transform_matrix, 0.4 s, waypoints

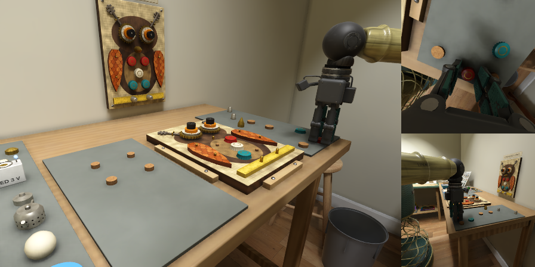R 495 -433 808, 0 0 -100, 18 -98 0, 39. Camera 288 202 1008, 69 -64 -34, -67 -74 3
matrix: 0.983 0.182 -0.002 0.495 0.182 -0.983 0.004 -0.433 -0.001 -0.004 -1.000 0.808; gripper: 0.039

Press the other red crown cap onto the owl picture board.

matrix: 0.983 0.182 -0.001 0.495 0.182 -0.983 0.004 -0.433 0.000 -0.004 -1.000 0.808; gripper: 0.014
